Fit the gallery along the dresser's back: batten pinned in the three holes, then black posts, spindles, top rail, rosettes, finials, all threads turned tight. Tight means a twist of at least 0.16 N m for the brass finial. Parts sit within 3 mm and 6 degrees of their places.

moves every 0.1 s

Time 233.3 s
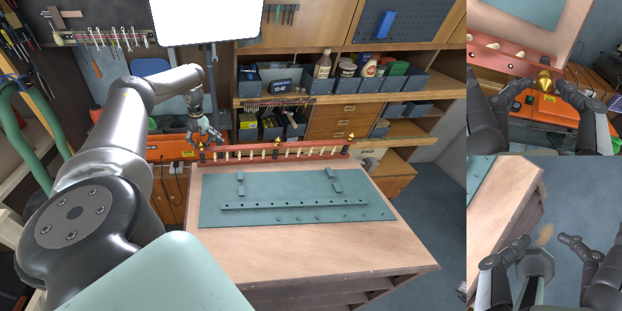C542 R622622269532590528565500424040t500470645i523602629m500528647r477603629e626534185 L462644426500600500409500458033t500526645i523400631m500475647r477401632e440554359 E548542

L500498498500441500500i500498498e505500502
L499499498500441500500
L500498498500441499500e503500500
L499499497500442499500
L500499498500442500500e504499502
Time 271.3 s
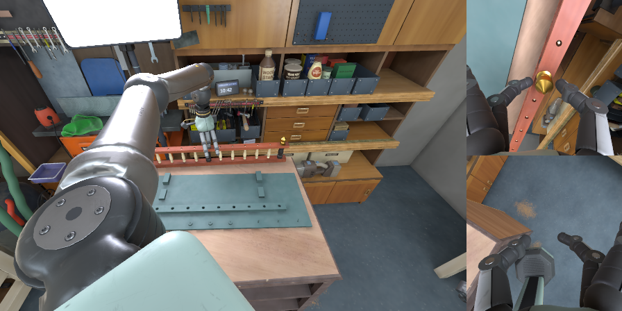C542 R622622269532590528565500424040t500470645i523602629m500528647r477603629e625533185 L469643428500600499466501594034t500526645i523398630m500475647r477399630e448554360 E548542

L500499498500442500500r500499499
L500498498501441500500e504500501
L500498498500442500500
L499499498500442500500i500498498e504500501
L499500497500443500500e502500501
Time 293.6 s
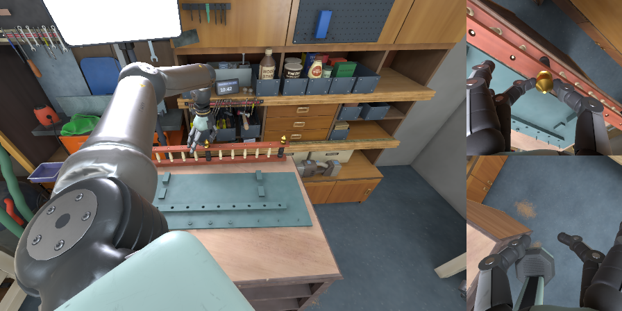C542 R622620269532590528565500424040t500470645i523602629m500528647r477603629e625532185 L469643428500600500585500552019t500520644i523422645m500483646r477414642e447548360 E548542

L500497498500527500500
L500496498500528500500
L500496498501528500500
L500496498501528500500
L499496498500527500500e503502502
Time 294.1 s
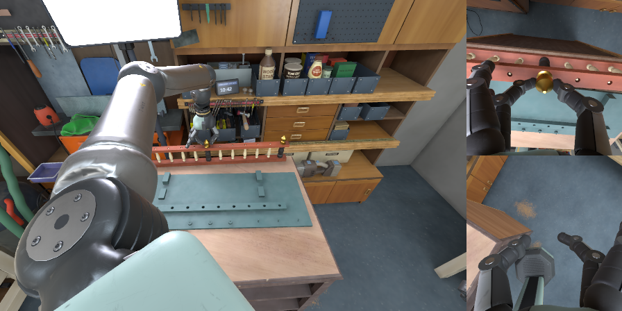C542 R622620269532590528565500424040t500470645i523602629m500528647r477603629e625533185 L469643428500600500600500503019t500520644i523422645m500483646r477414642e447547360 E548542

L500496497500528500500e506505501
L500497497500527500500e505502501
L500496497500520500500
L500498497500498500500
hold
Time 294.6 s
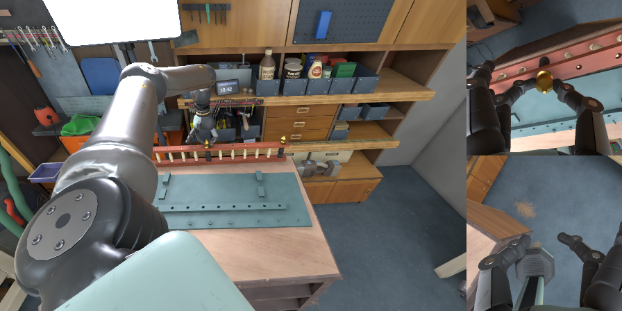C542 R622621269532590528565500424040t500470645i523602629m500528647r477603629e625533185 L469643428500600499596500471019t500520644i523422645m500483646r477414642e448548360 E548542

hold
hold
hold
L500498498500508500500
L500498498500515500500
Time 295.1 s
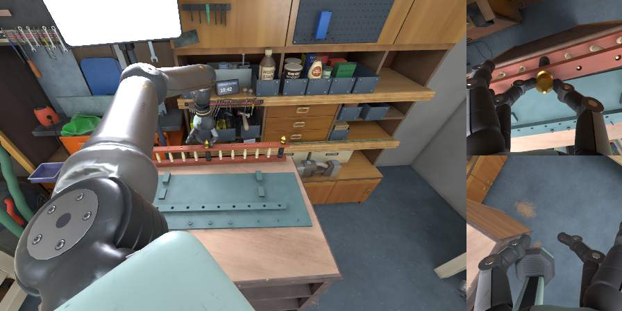C542 R622621269532590528565500424040t500470645i523602629m500528647r477603629e625533185 L469643428500600499594500467019t500520644i523422645m500483646r477414642e448548360 E548542

L500498498501511500500
hold
L500498498500501500500
hold
hold
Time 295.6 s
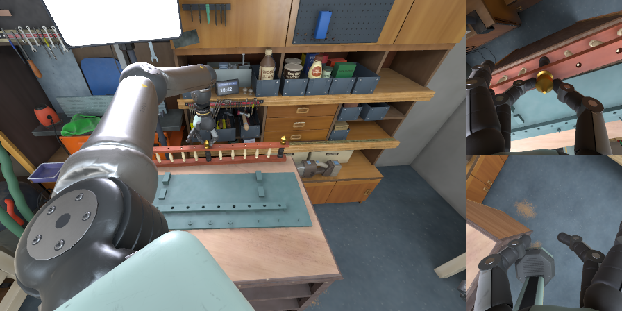C542 R622621269532590528565500424040t500470645i523602629m500528647r477603629e625533185 L469643428500600499592500461019t500520644i523422645m500483646r477414642e448548360 E548542

Lt500479490m500531484
L500498498500500500500t500493497m500512496
L500498498500499500500t500501500m500500501
L500498498501495500500m500499500
L500496498501477500500
L499494498500456499500t500501500m500500499
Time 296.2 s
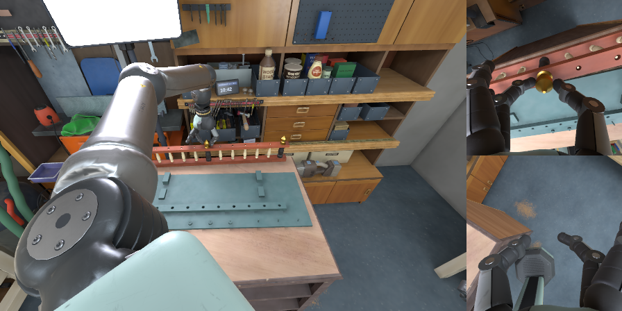C542 R622621269532590528565500424040t500470645i523602629m500528647r477603629e625533185 L469642428500600500597500476024t500522645i523422645m500480647r477414642e448548360 E548542

L499492497500445499500t500503500m500499499
L500490497500443500500t500505500i500492496m500496499r500495496
L500487497499442500500i500486492m500495500r500491494
L500485497500443500500i500486492r500487491
L501484497500442500500i500487491m500498501r500490492e502496501
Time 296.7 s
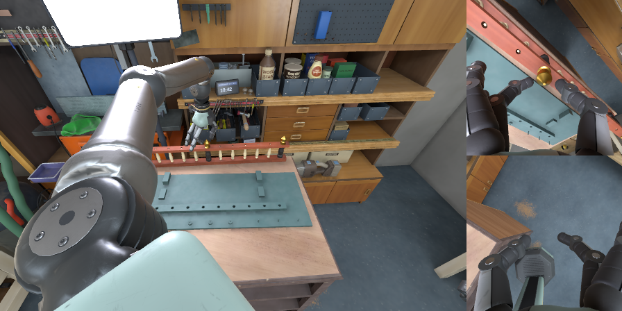C542 R622621269532590528565500424040t500470645i523602629m500528647r477603629e625533185 L469637428500600500569500573033t500526645i523411639m500475646r477405636e447550360 E548542

L500485497500441500500i500489492e503493500
L500486498500441500500i500491494r500496497e507494501
L500489498500442500500i500494496r500494495e506497501
L501492498500442499500i500497498e507497501
L500495498500446500500e507500501
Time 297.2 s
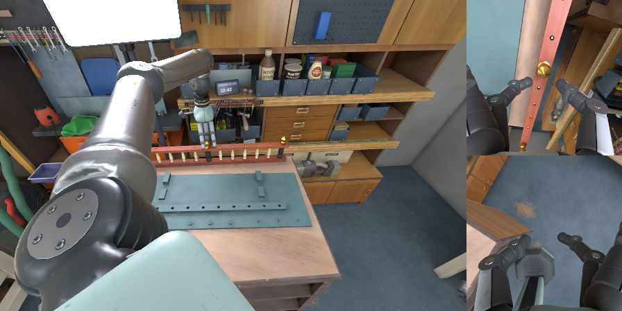C542 R622621269532590528565500424040t500470645i523602629m500528647r477603629e625533185 L469632428500600500467500594035t500527645i523398630m500475647r477399631e447547360 E548542

L500496498500466500500e507499501
L499498497500488500500i500499499
hold
hold
L500498498
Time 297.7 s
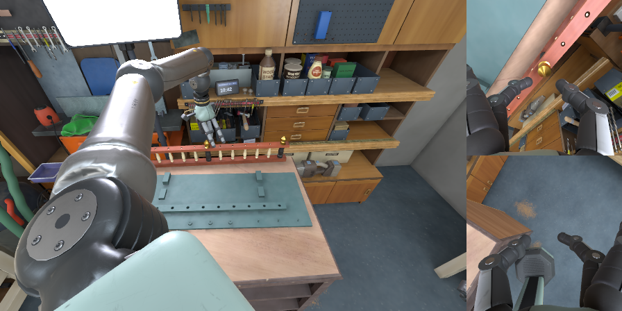C542 R622621269532590528565500424040t500470645i523602629m500528647r477603629e625533185 L469631428500600500440500580034t500527645i523399631m500475647r477398629e447546360 E548542

B504497500
B511491500
B520485500
B527479499
B534474499
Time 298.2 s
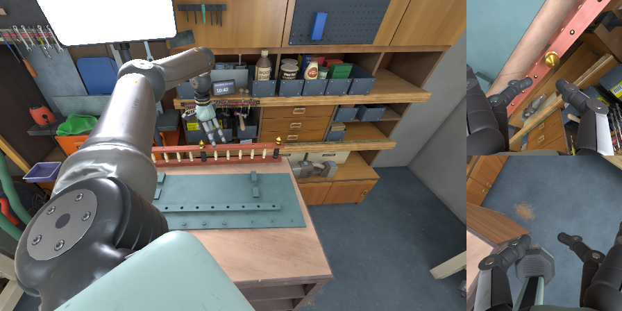C542 R623620269533590528565500424040t500470645i523602629m500528647r477603629e628533185 L471631428500600500440501580034t500527645i523399631m500475647r477398629e450546360 E548542

L503499498 B540469499
B545465500
B548463500
B550461499
B551460499
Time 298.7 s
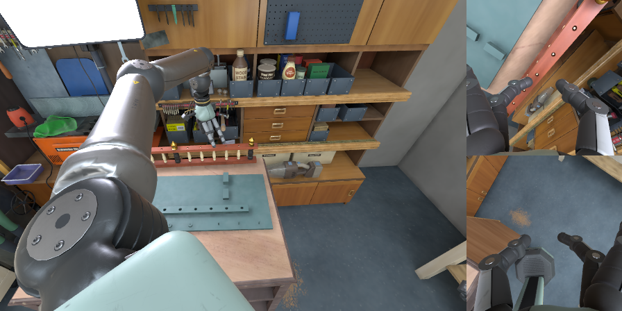C542 R622621269532590528565500424040t500470645i523602629m500528647r477603629e626533185 L469631428500600500440500580034t500527645i523399631m500475647r477398629e447546360 E548542

B551460499
B550461499
B547464499
B544466499
B539470499
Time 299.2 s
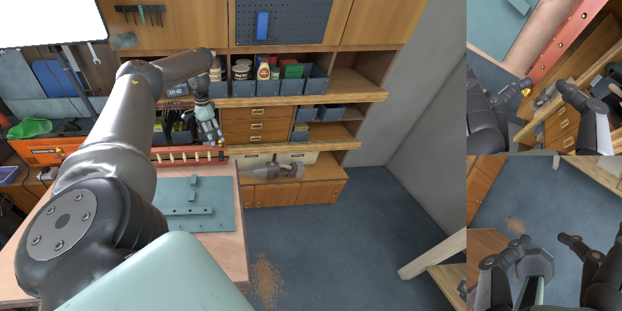C542 R622621269532591528565500424040t500470645i523602629m500528647r477603629e624533185 L468631428500600500440500580034t500527645i523399631m500475647r477398629e446546360 E548542

B533475500
B526481500
B518486500
B510492500
hold
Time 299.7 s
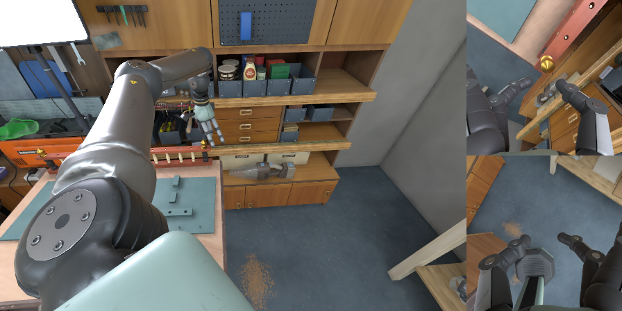C542 R621621269532591528565500424040t500470645i523602629m500528647r477603629e624532185 L468631428500600500440500580034t500527645i523399631m500475647r477398629e444546360 E548542

hold
hold
hold
hold
hold
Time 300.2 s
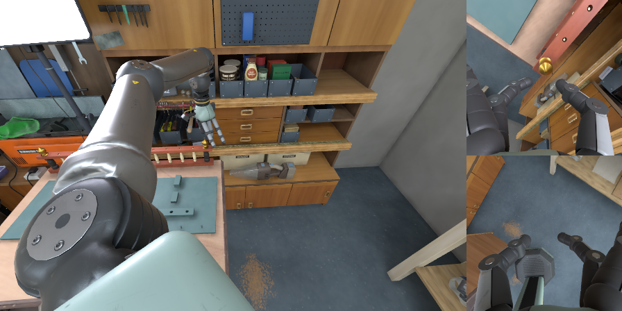C542 R622621269533590528565500424040t500470645i523602629m500528647r477603629e626533185 L469631428500600499440500580034t500527645i523399631m500475647r477398629e448546360 E548542

hold
hold
hold
hold
L499500498500476500500
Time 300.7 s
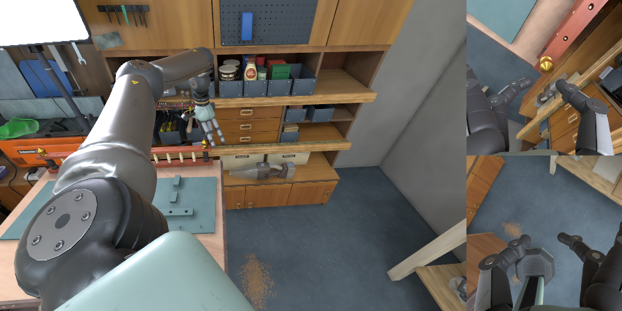C542 R622621269533590528565500424040t500470645i523602629m500528647r477603629e625533185 L469631428500600500440500580034t500527645i523399631m500475647r477398629e447546360 E548542

L499502498500453500500e504502501
L498503497500444500500
L497504497500443500500e501501500
L495506497500442500500
L495506498500443500500
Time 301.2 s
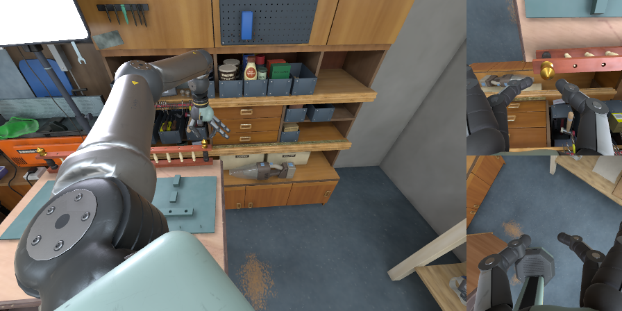C542 R622620269532590528565500424040t500470645i523602629m500528647r477603629e625532185 L468633428500600499400500495034t500527645i523399631m500475647r477398629e446547360 E548542

L495508498500443500500e501506502
L497509497500443500500e503505501
L499507497500443500500e504504501
L499507498500443500500e504505502
L499506498500443500500e504506502
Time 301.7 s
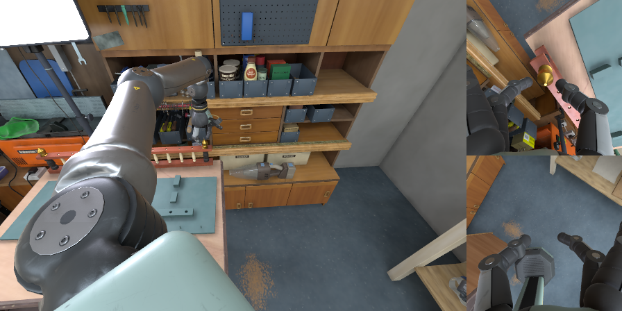C542 R622621269532590528565500424040t500470645i523602629m500528647r477603629e625533185 L466638428500600499456499410034t500527645i523399631m500475647r477398629e446550360 E548542

L499505497500442500500e503505502
L500504497501444500500e501504500
L500505497501443500500e501505500
L499504497500443500500
L500502498500448500500
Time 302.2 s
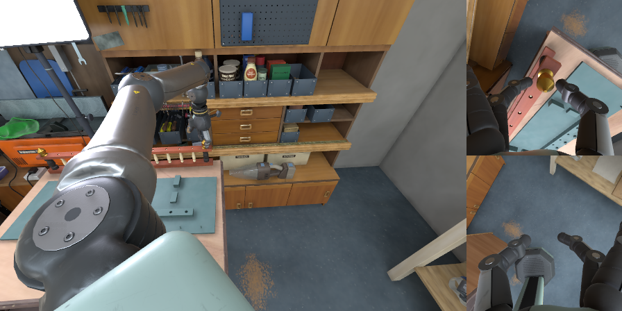C542 R622621269532590528565500424040t500470645i523602629m500528647r477603629e625533185 L466642428500600499559499419034t500527645i523399631m500475647r477398629e446553360 E548542

L500501498500467500500
hold
hold
hold
L500497497t500497500m500504500
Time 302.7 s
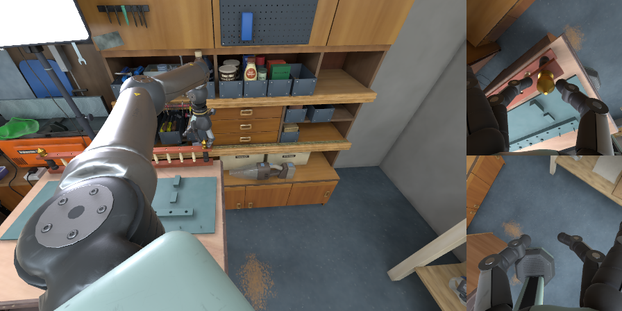C542 R622621269532590528565500424040t500470645i523602629m500528647r477603629e625533185 L466642428500600499580500439034t500527645i523399631m500475647r477398629e446555360 E548542

Lt500496500m500505500
L501498497501501500500t500496500m500505500
L501498497t500496500m500505500
L500497498500501500500t500496500m500505500
L499497498500506500500t500496500m500506500
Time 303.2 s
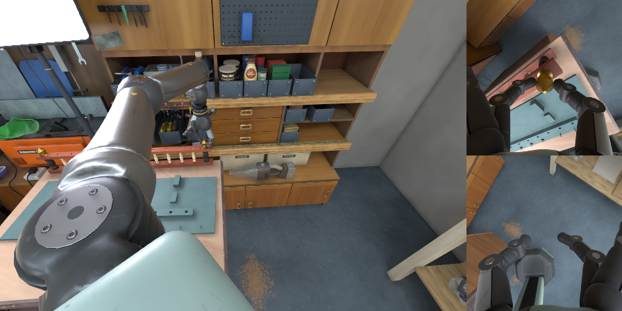C542 R622621269532590528565500424040t500470645i523602629m500528647r477603629e625533185 L466642428500600500579500438024t500523645i523399631m500481647r477398629e445554360 E548542

L500498498500525500500t500495499i500499499m500509497
L500498498500546500500t500484494i500501501m500524489r500503502
L500498498501557500500t500474488i500504504m500537478r500506505
L500498498501558500500t500472486i500507506m500540475r500506505e502494500
L500497498500557500500t500471486i500507506m500540475r500506505
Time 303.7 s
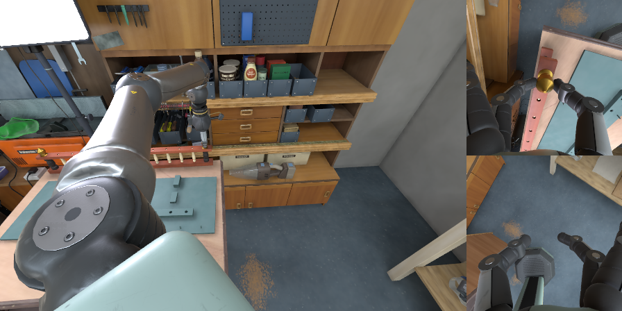C542 R622621269532590528565500424040t500470645i523602629m500528647r477603629e625533185 L466642427500600500511500401019t500520644i523403634m500483646r477402633e444553360 E548542

L500497498500558500500i500506505r500506505
L500497498501558500500i500505504r500507505
L500497498501558500500r500506504e504492500
L500496498500558501500
L500496498500558501500i500501501m500541475r500504502
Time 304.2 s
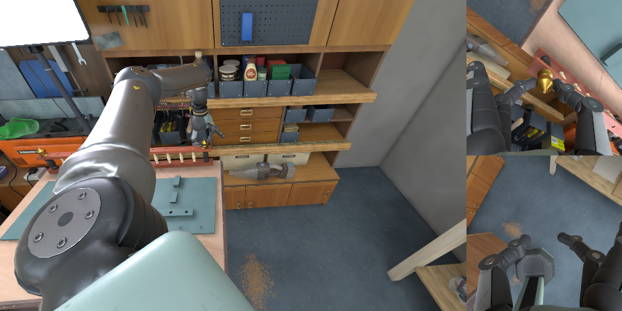C542 R622621269532590528565500424040t500470645i523602629m500528647r477603629e625533185 L466642428500600500416500445019t500520644i523411640m500483646r477411640e445549360 E548542

L500497498501558500500r500504502
L500497497501559500500r500504502
L500497497500559501500r500505503
L500496498500558501500e507501502
L500496497500558500500e504502501
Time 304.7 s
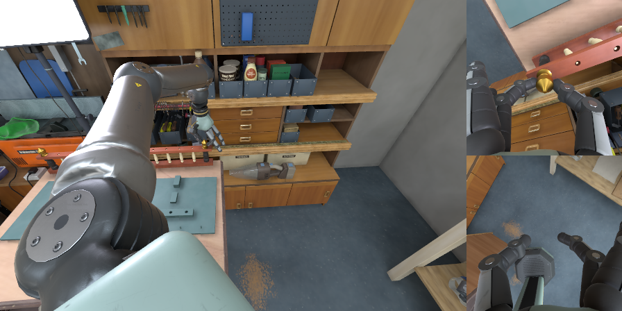C542 R622621269532590528565500424040t500470645i523602629m500528647r477603629e625533185 L467642427500600500413500550019t500520644i523411640m500483646r477418644e445547360 E548542

L499497497500558500500e503501501
R500499498 L499497498501558501500
L499497498501558501500e504500501
L500497498501558501500
L500497498501558500500e502503501
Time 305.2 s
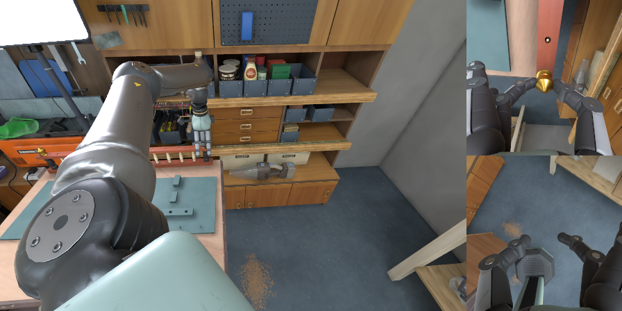C542 R622621269532590528565500424040t500470645i523602629m500528647r477603629e625533185 L466642427500600499504501600019t500520644i523411640m500483646r477419644e445547359 E548542

L499496498501558500500
L499497498501558500500
L500497498501559501500e504501501
L500497498501558501500
L499497498500558500500
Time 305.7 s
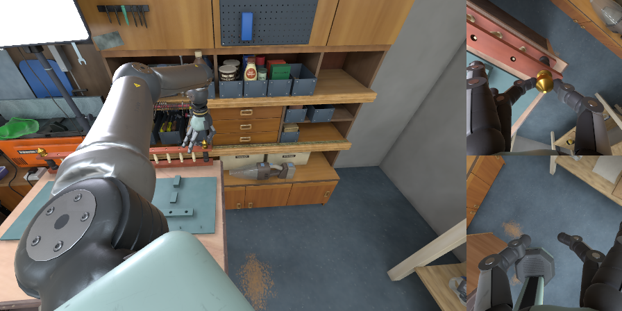C542 R622621269532590528565500424040t500470645i523602629m500528647r477603629e625533185 L466642427500600500591500542019t500520644i523411640m500483646r477419644e445547359 E548542

L499496498500558500500e504501501
L500496498501558500500
L500497498501554500500
L500496498500534500500
L500496498500512500500
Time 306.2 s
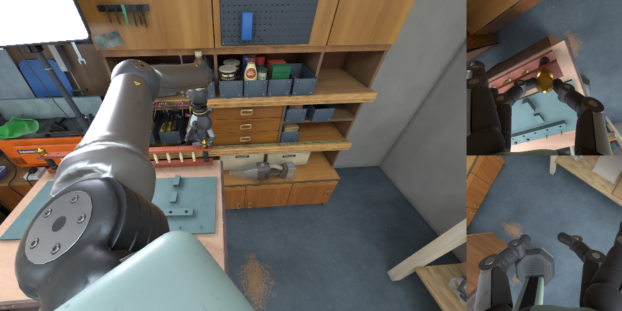C542 R622621269532590528565500424040t500470645i523602629m500528647r477603629e625533185 L466642427500600500587500451019t500520644i523411640m500483646r477419644e445546359 E548542

hold
hold
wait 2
L500496497
L500495497
hold
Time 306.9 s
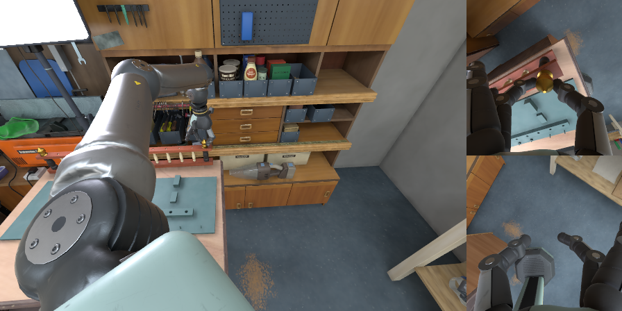C542 R622621269532590528565500424040t500470645i523602629m500528647r477603629e625533185 L466642427500600500587500450019t500520644i523411640m500483646r477419644e445546359 E548542

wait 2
Lt500485494m500523490
Lt500501500m500501500
L500497498500499500500m500499500
L500497498500494500500
L500497497500475500500t500500499m500500499
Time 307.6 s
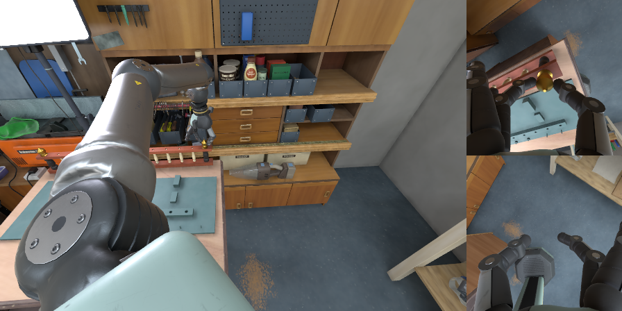C542 R622621269532590528565500424040t500470645i523602629m500528647r477603629e625533185 L466641427500600500590500457024t500522645i523411640m500481647r477419644e445546360 E548542

L499499497500454499500
L499500497500443499500t500505500i500499499m500496500r500499499
L499500498500441500500t500506500i500493495m500494499r500489493
L500499497499441500500t500505501i500490492r500487492
L501499497500443500500t500502501m500497500r500487491
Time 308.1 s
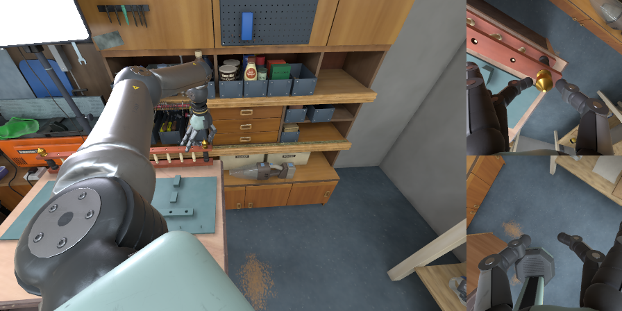C542 R622621269532590528565500424040t500470645i523602629m500528647r477603629e625533185 L466641427500600500588500548034t500527644i523405636m500475646r477411639e445550360 E548542

L500499497500441500500r500488491
L500499497500442499500t500499500i500495496m500501500r500491493
L500499498500442499500i500495496m500501500r500494495e503502501
L499499498500441500500
L501498498500441500500i500496496
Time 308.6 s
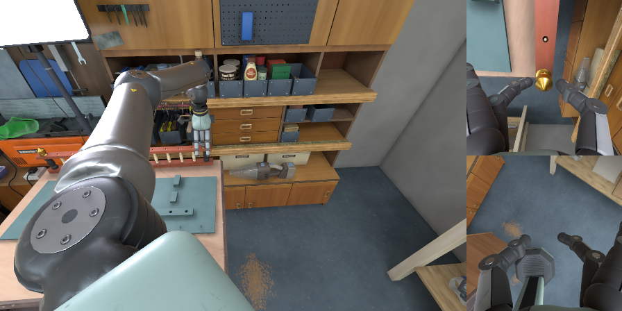C542 R622621269532590528565500424040t500470645i523602629m500528647r477603629e625533185 L466641427500600500485500599034t500527645i523401632m500475646r477398630e444552360 E548542

L500499497499442500500i500496497r500499499e506501503
L500498498500443500500
L500498499500442500500
L500499498500441499500e504501500
L500499498500441499500
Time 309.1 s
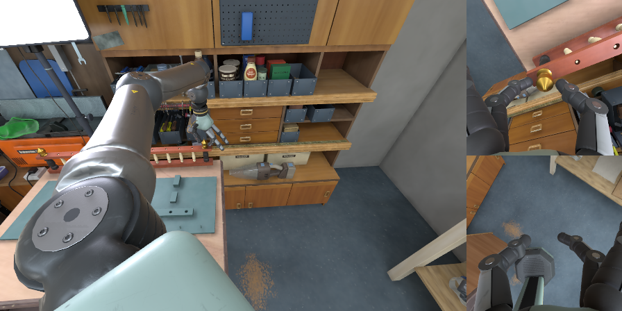C542 R622621269532590528565500424040t500470645i523602629m500528647r477603629e625533185 L467641428500600500405500532034t500527645i523398629m500475646r477398629e444552360 E548542

L499498498500442500500e505500501
L499499498500443500500
L501498498500443500500e506499501
L499499497500442500500
L500497498500442500500e505500502
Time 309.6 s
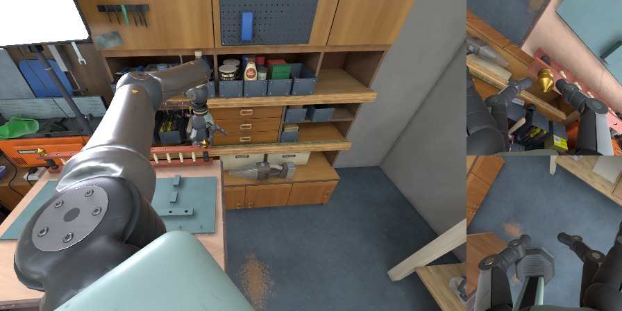C542 R622621269532590528565500424040t500470645i523602629m500528647r477603629e625533185 L466641428500600500428500431034t500527645i523398629m500475646r477398629e444553360 E548542

L499498498500442499500e504499500
L500498498500442499500
L499499497500442500500e504501500
L499499498500441500500
L500499498500442500500
